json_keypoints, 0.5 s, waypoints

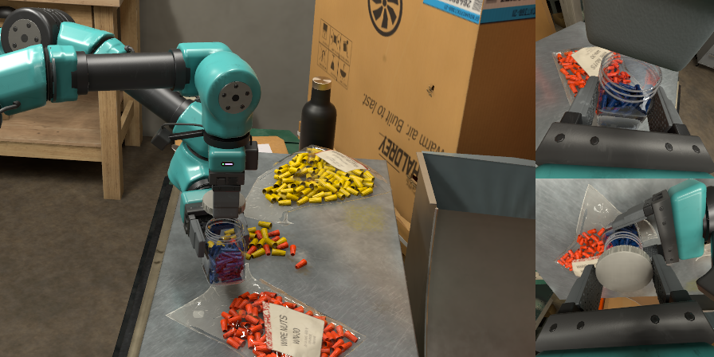R 754 -192 191, 0 0 -100, -6 100 0, 66. L 751 -181 101, 28 -94 -21, -96 -29 -1, 63. Camera 764 -1351 893, 4 87 -50, 100 -2 5
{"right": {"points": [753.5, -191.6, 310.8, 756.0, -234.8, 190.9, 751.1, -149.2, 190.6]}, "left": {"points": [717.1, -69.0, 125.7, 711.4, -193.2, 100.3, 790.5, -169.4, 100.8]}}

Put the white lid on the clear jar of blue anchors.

{"right": {"points": [755.5, -193.3, 281.4, 758.0, -231.6, 161.5, 753.6, -155.8, 161.3]}, "left": {"points": [717.1, -68.9, 125.9, 715.4, -191.9, 100.5, 786.6, -170.6, 101.0]}}
